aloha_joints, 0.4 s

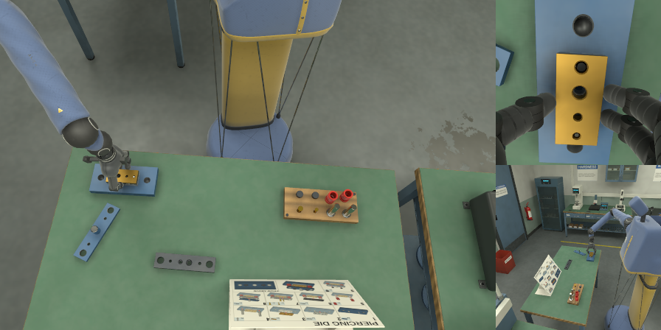R joints 78 84 -113 112 -58 -13 -55, 465 -612 66, -1 1 -100, -98 19 1, 50, tips 0 -36 176, 15 36 178, -15 36 178. Torso joints 934. Base. Camera 1015 -320 1323, -39 13 -91, 15 99 7
[1.366, 1.470, -1.975, 1.958, -1.014, -0.231, -0.956, 0.33, 0.000, -0.036, 0.176, 0.015, 0.036, 0.178, -0.015, 0.036, 0.178, 0.934, 0.000, 0.000, 0.000]

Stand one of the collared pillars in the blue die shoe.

[1.449, 1.467, -1.994, 2.064, -1.076, -0.312, -0.849, 0.39, 0.000, -0.042, 0.176, 0.015, 0.040, 0.178, -0.015, 0.040, 0.178, 0.934, 0.000, 0.000, 0.001]
